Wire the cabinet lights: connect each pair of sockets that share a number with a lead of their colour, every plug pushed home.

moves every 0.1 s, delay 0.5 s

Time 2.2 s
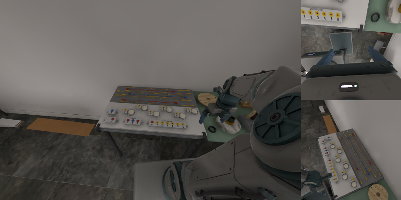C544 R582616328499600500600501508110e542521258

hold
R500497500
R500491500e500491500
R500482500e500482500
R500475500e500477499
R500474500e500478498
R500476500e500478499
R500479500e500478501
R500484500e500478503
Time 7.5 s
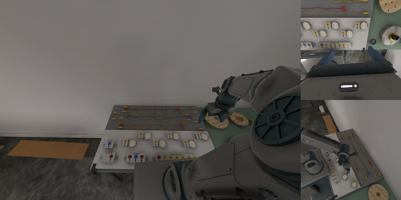C544 R579617329499600498600501507084e541521259

R453523506490502500489
R454526504490502500500
R455529503490502501490
R456532502491502501500
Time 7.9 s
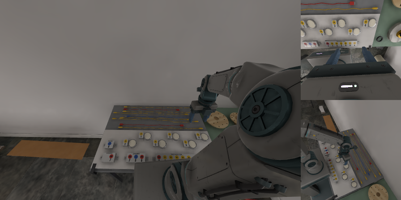C544 R560621332500599485600500505059e540521266

R458533501492501500493
R460533500493501500500
R462533500493501500493
R465532503493501501500
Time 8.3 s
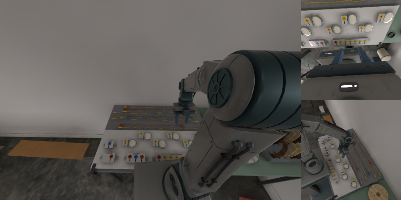C544 R541632334500595470600500502038e534522281

R467531505494501501496
R469530506495501500500
R472527505496501500500
R478520505497501500500
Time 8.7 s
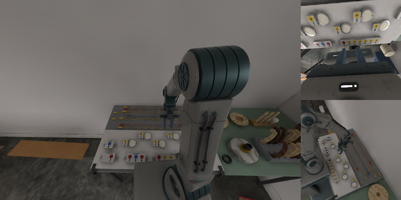C544 R524646334500591459600500501024e526527298

R486513504498501501500e488512514
R493507501
hold
R500500500500500500500
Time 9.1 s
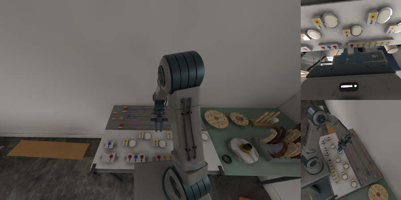C544 R511659336500588452600500499020e517535313

hold
R501500501
R503499501502502498500
R506498501503505496500
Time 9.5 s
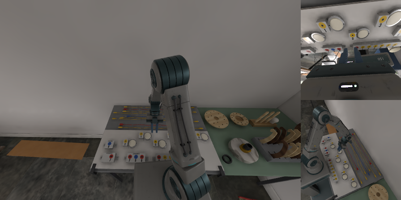C544 R507663337499587450600500499020e514538317

R510496502506508494500
R515495504508510492500
R521496506510511491500
R526497507510512490500
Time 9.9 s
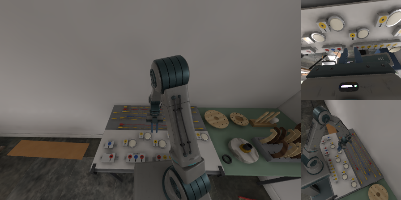C544 R507663337500587451600499498020e514538316

R531497508510513489500
R534497509510513489500
R536498510510513489500
R537498510511513489500
